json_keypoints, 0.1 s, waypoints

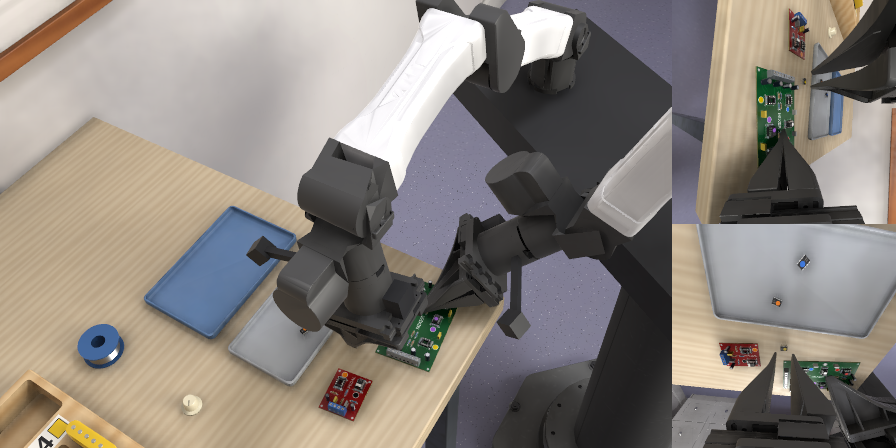R 500 -44 31, -11 14 -98, -80 -60 0, 20. L 399 -48 13, 72 -36 -59, 46 -39 80, 0. Camera 636 405 771, -19 -63 -76, -92 39 -10
{"right": {"points": [513.3, -60.8, 148.7, 516.2, -31.9, 30.5, 484.3, -55.6, 30.7]}, "left": {"points": [313.0, -4.6, 83.9, 403.9, -51.8, 20.6, 394.7, -44.0, 4.7]}}

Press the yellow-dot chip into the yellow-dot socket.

{"right": {"points": [513.6, -59.7, 143.7, 514.8, -31.5, 25.4, 484.5, -57.0, 25.7]}, "left": {"points": [313.4, -3.9, 83.8, 404.1, -51.8, 20.6, 394.8, -44.1, 4.7]}}
